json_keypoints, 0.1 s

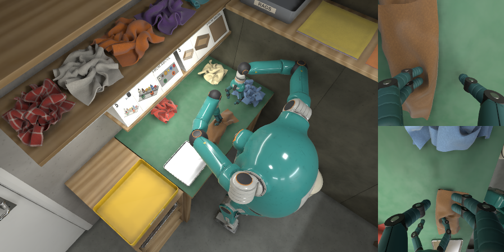R 383 -311 102, 0 21 -98, -100 0 0, 40, tips 0 -29 146, 12 28 147, -12 28 147. L 423 -151 31, -1 -1 -100, 100 -1 -1, 70, tips 0 44 146, 12 -43 146, -12 -43 146. Base. Camera 11 637 1422, 30 -41 -86, -79 -61 1
{"right": {"points": [382.7, -335.7, 219.8, 413.0, -310.6, 102.6, 353.3, -310.5, 102.4], "thumb": [0.0, -28.9, 145.8], "index": [11.5, 27.9, 146.8], "middle": [-11.5, 27.9, 146.9]}, "left": {"points": [423.6, -150.1, 151.0, 467.8, -151.1, 30.7, 378.1, -150.6, 31.2], "thumb": [0.0, 43.8, 145.5], "index": [11.5, -42.8, 146.4], "middle": [-11.5, -43.1, 146.3]}, "base": [0.0, 0.0, 0.000]}

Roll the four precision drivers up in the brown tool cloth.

{"right": {"points": [382.6, -335.8, 220.0, 412.8, -310.7, 102.8, 353.4, -310.6, 102.6], "thumb": [0.0, -29.0, 145.7], "index": [11.5, 28.0, 146.8], "middle": [-11.5, 28.0, 146.9]}, "left": {"points": [430.3, -151.1, 151.0, 475.0, -152.2, 30.9, 384.9, -151.6, 31.1], "thumb": [0.0, 44.0, 145.5], "index": [11.5, -43.2, 146.5], "middle": [-11.5, -43.2, 146.7]}, "base": [-0.1, 0.0, 0.000]}
